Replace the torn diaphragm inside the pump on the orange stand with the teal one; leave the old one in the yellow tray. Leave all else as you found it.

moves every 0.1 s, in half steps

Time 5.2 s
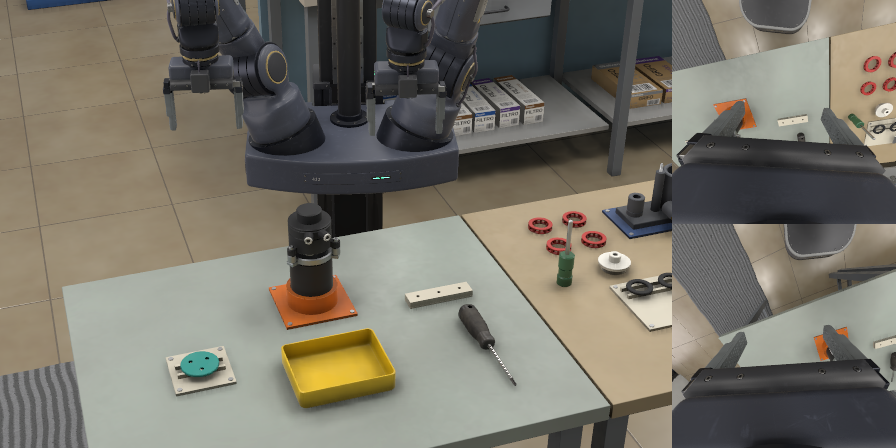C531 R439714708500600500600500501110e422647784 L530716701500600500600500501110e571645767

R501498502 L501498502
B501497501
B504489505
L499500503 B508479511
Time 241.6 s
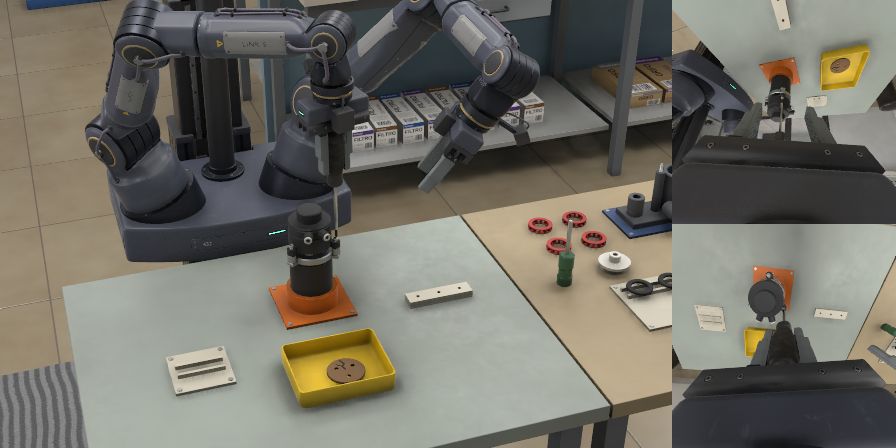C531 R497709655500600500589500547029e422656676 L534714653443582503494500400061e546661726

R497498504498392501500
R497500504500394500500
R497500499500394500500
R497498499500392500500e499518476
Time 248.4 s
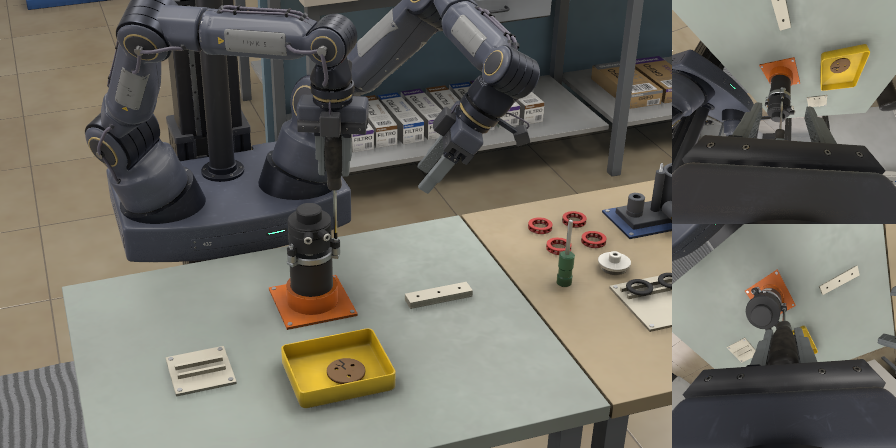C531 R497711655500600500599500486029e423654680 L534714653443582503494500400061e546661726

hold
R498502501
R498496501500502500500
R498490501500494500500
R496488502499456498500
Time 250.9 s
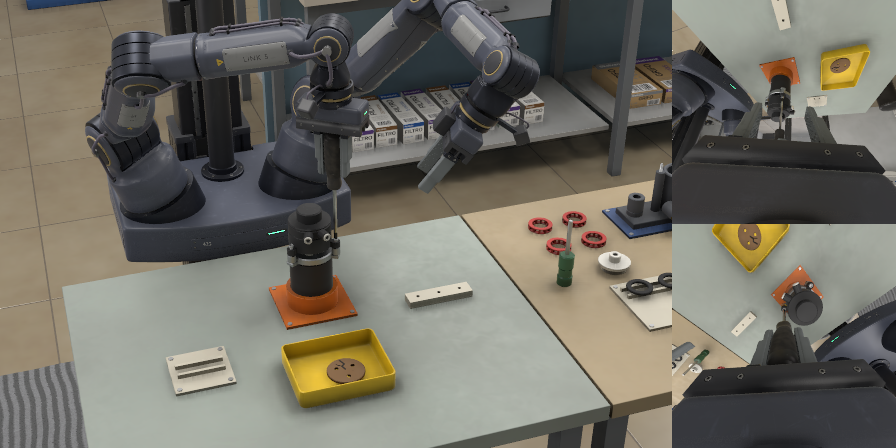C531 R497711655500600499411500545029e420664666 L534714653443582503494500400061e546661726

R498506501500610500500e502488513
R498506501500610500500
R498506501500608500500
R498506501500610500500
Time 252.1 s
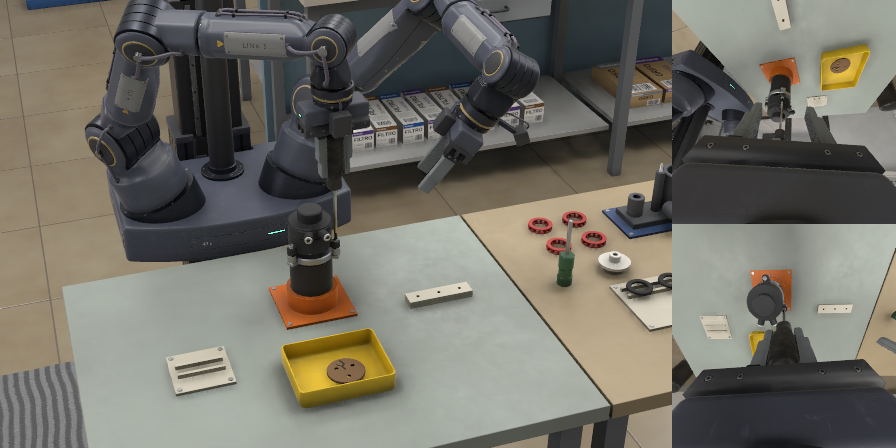C531 R497711655500600500597500524029e422655678 L534714653443582503494500400061e546661726

R498504501500604500500
R498496501500564500500
R496488502499518498500
R496486502499460498500e495506489
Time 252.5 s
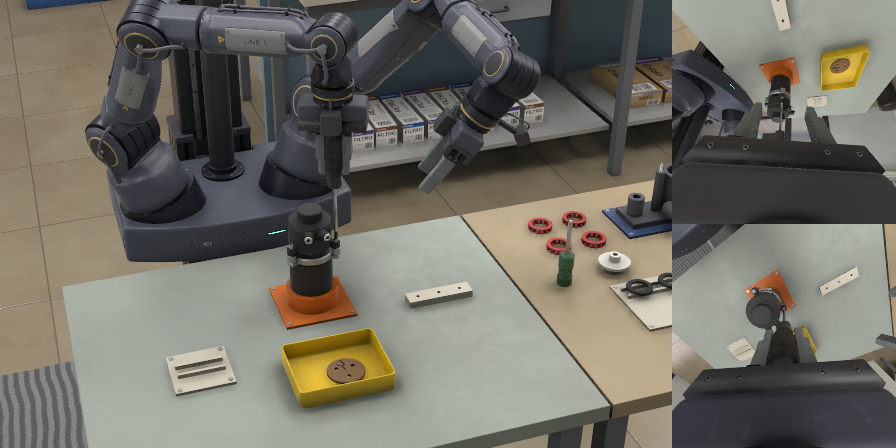C531 R497710655500600500600500492029e423654681 L534714653443582503494500400061e546661726

R496492502500416500500
R498498501500398500500
R499498503500392500500
R496498502500390500500
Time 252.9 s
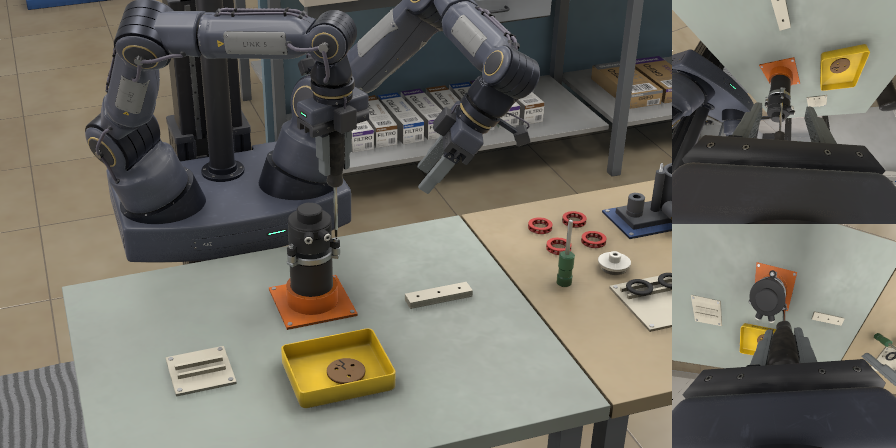C531 R497709655500600500577500563029e422656677 L534714653443582503494500400061e546661726

R496498502500394500500
R496498502500392500500
R496498502500390500500e497516475
R498498501500392500500
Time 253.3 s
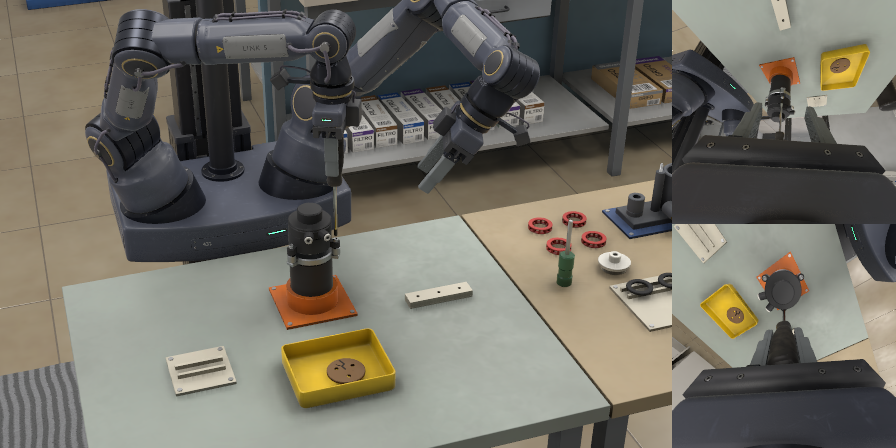C531 R497709655500600500507500600029e421659673 L534714653443582503494500400061e546661726

R498500501500392500500
R496500502498392501500
R496498502499390498500
R497498504499390498500e498520479
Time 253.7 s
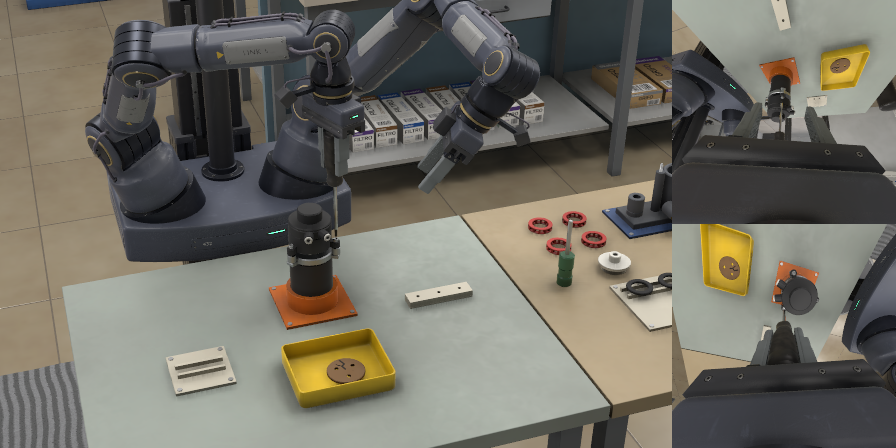C531 R497709655500600500433500574029e421661669 L534714653443582503494500400061e546661726

R496498502500392500500
R496498502500392500500
R498500501500402500500
R496510502498438501500
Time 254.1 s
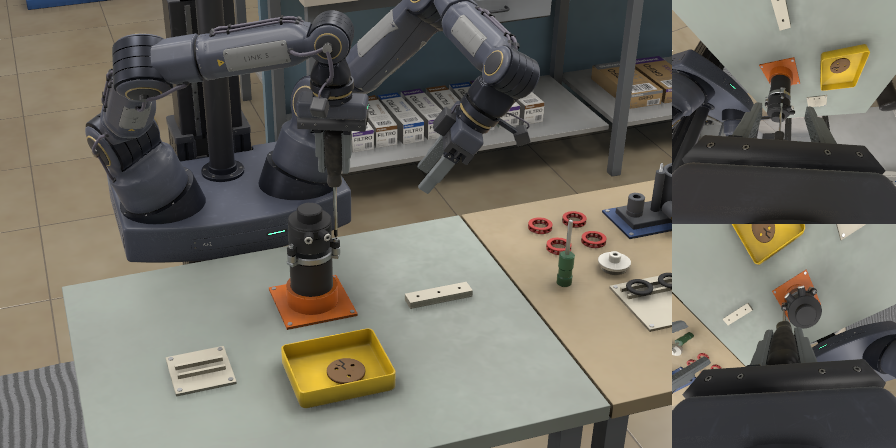C531 R497710655500600500400500509029e421665665 L534714653443582503494500400061e546661726

R496516502500478500500
R496510502
R498506501500500500500
hold
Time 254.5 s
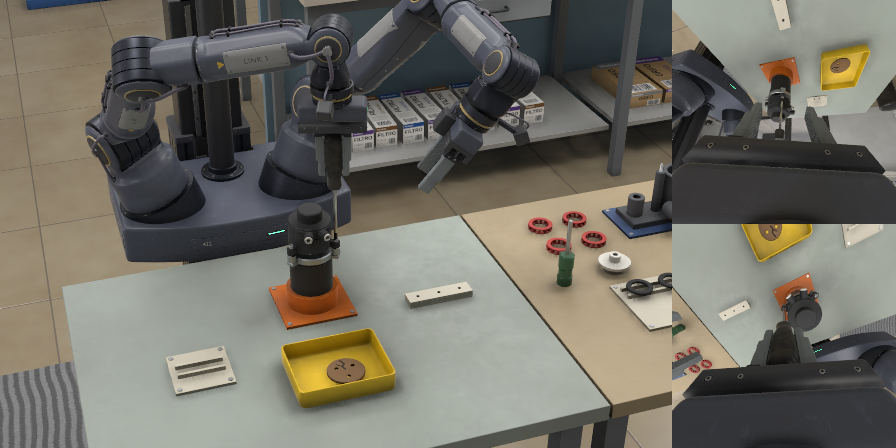C531 R497711655500600499400500504029e420666664 L534714653443582503494500400061e546661726

hold
R498506501500534500500
R498506501500566500500
R498506501499580498500e498494505
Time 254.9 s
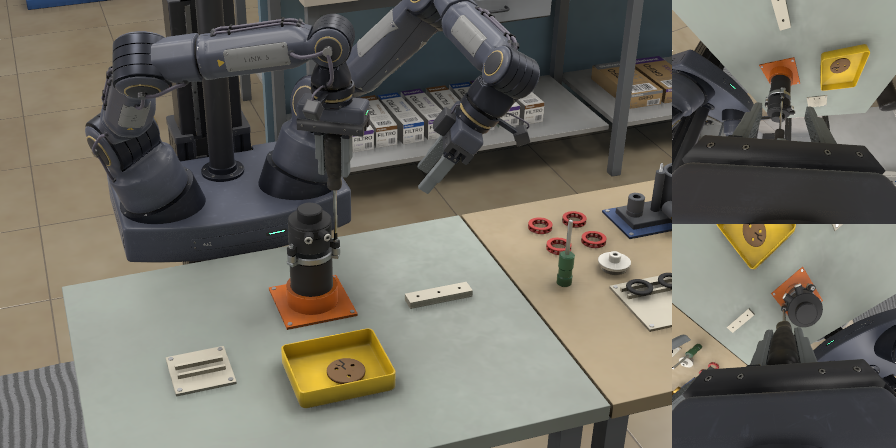C531 R497711655500600500404500527029e421665666 L534714653443582503494500400061e546662726

R496506502499580498500
R498506501500582500500
R498506501500582500500
R498506501500582500500
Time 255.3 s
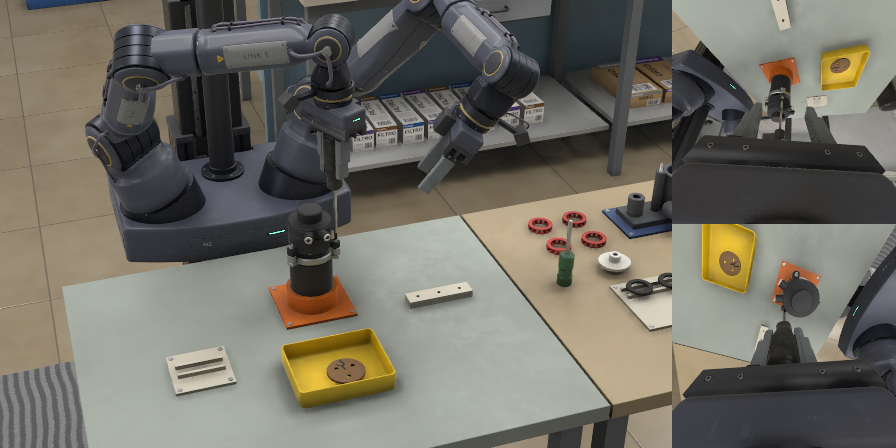C531 R497711655500600500441500580029e421663668 L534714653443582503494500400061e546662726

R498506501499582498500
R498506501500582500500
R498506501500580500500
R498506501500582500500
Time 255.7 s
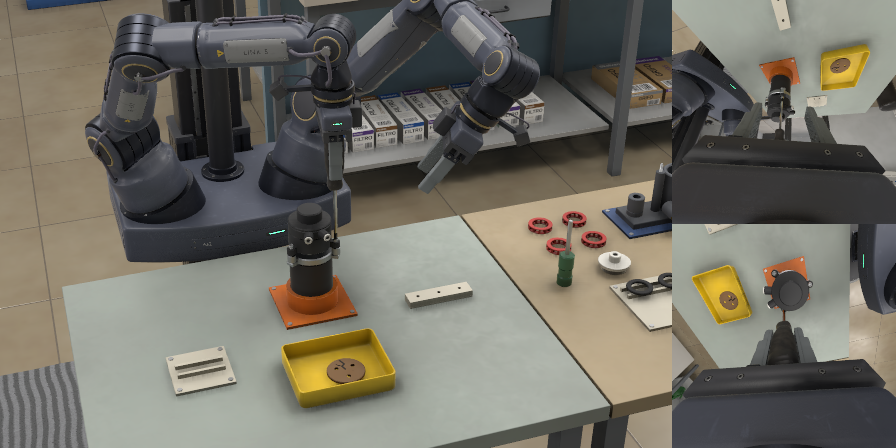C531 R497711655500600500496500600029e421660671 L534714653443582503494500400061e546662726

R498506501499580498500e499494507
R498506501499580498500
R498506501499582498500
R498506501500582500500
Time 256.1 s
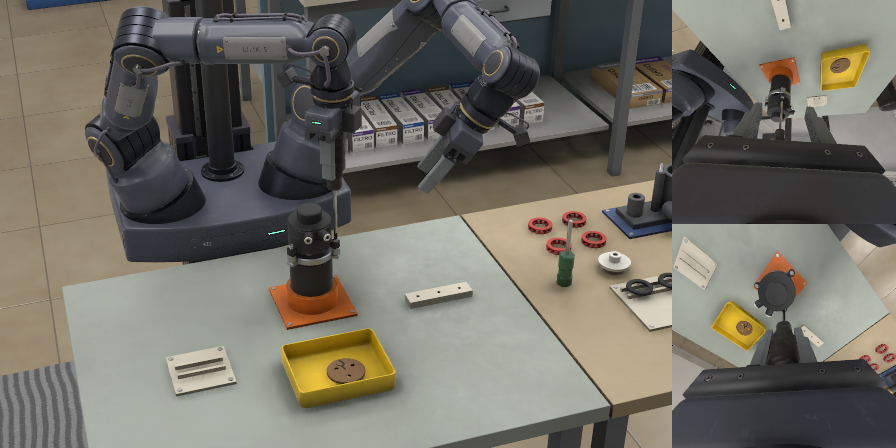C531 R497711655500600500552500586029e421658674 L534714653443582503494500400061e546662726

R498506501500578500500
R498506501499560498500
R498506501499542498500
R498506501500532500500
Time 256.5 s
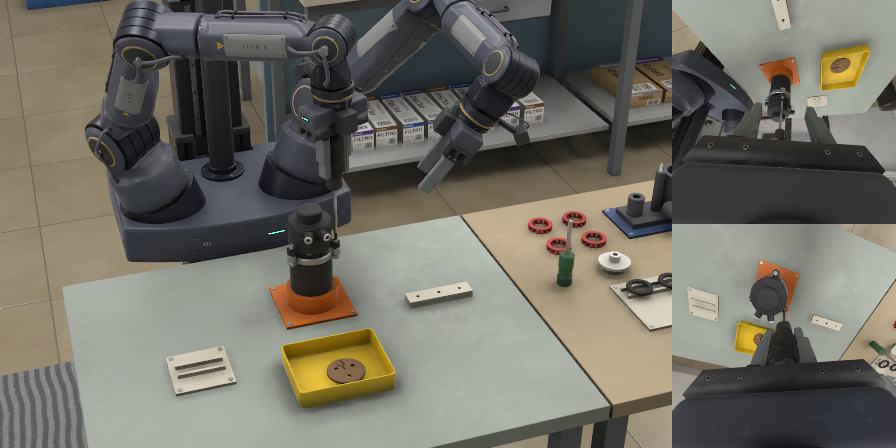C531 R497711655500600500580500561029e422656676 L534714653443582503494500400061e546662726

R498506501500530500500
R498498501500496500500
hold
R496498502
